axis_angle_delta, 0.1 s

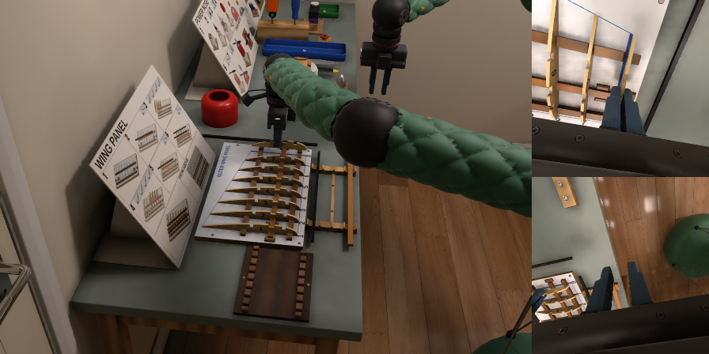R 658 -259 168, 0 1 -100, -98 -21 0, 21. L 886 -118 37, 0 0 -100, 20 -98 0, 3. Camera 535 1076 878, 24 -75 -61, -95 -32 2

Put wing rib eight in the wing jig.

right position: 0.0 0.0 0.0
left position: 0.0 0.1 0.0; rotation: -0.84 -0.04 0.54 0.1; gripper: 0.0
